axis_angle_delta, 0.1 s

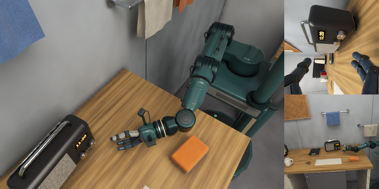R 249 638 94, 61 78 -15, 3 -22 -98, 79, tips 0 -47 122, 10 46 123, -10 46 123. Camera 9 811 714, 38 -48 -79, -80 -60 -1

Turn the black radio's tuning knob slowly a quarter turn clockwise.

position: -0.1 -0.1 0.2; rotation: -0.05 0.39 -0.92 0.1; gripper: 8.0; thumb: 0.0 -0.1 0.0; index: 0.0 0.1 0.0; middle: 0.0 0.1 0.0
